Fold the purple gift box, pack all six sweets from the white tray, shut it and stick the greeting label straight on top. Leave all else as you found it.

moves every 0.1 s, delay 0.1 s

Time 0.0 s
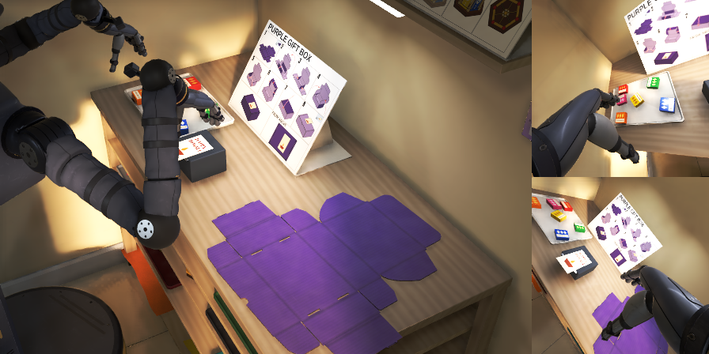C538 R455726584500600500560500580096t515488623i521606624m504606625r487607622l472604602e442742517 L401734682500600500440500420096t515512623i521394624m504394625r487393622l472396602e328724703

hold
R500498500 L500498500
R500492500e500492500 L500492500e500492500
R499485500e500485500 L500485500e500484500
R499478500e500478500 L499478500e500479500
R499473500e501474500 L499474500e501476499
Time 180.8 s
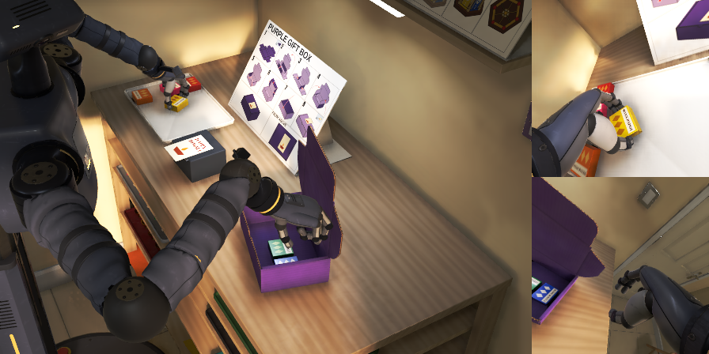C538 R516731497510599503597490522039t515520624i524573625m506574625r490540566l478539560e451691417 L428788715501600500449500414051t515487624i524421625m506421625r490460563l479460557e353693672

Ll501499498
L500498500r500500497l501499498
L500488499r500500497l500500498
L500476498e486499495
L503463494500501500500t501481497r499499498l500500498e481498492
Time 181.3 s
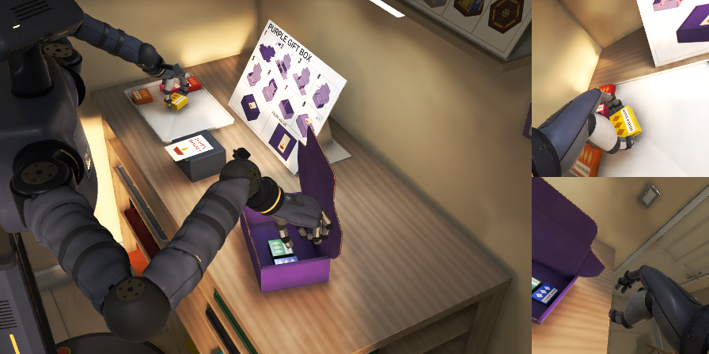C538 R516731497510599503597490522039t515520624i524573625m506574625r490540566l478539560e451691417 L428784715500600500449500414051t515487625i523422626m507421625r491460559l479460554e352692672

L507455487500502500500
L514464472500504500500
L521478459500507501500m499509498r500499499l500499499
L525487453500508501500
L525491451500508500500
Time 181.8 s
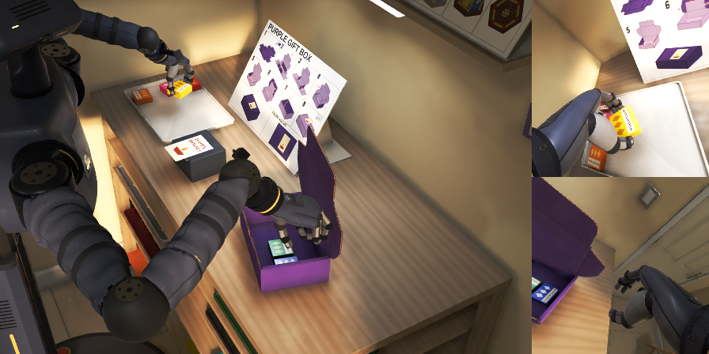C538 R516731496510599503597490522039t515520624i524573625m506574625r490540566l478539560e451691417 L435767701500600500442500418051t515487624i523421626m506421625r490459557l479459552e345691669

L525491451500508500500r500499499l500499499
L525491451499508500500
L525491451499508500500
L525493451500508500500
L526495451500507500500
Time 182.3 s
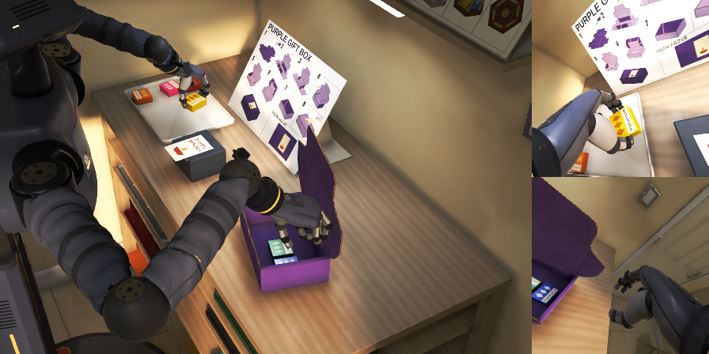C538 R516731496510599503597490522039t515520624i524573625m506574625r490540566l478539560e451691417 L448763675500600500431500427051t515487624i523421626m506421625r490458556l478458551e353692672

L525497451499507500500
L525499450499508500500
L525500450500508500500
L525501450500508500500
L525501450500508500500e553505501
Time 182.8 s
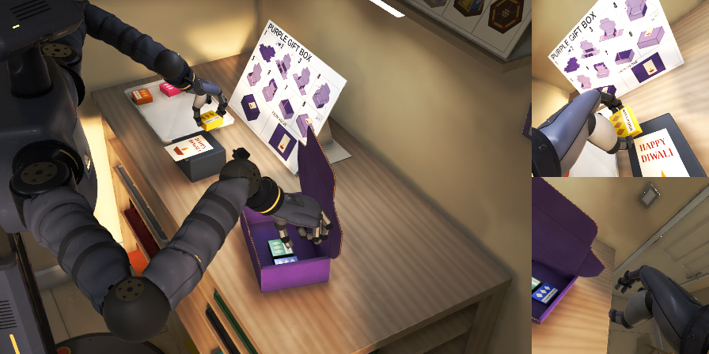C538 R516731497510599503597490522039t515520624i524573625m506574625r490540566l478539560e451691417 L461762649500600500422500438051t515487624i523421626m506421625r490458556l478458551e372695676

L526500450500508500500
L526499451500508500500
L525502451499507500500
L525501451499507500500
L525500451500508500500e554506480
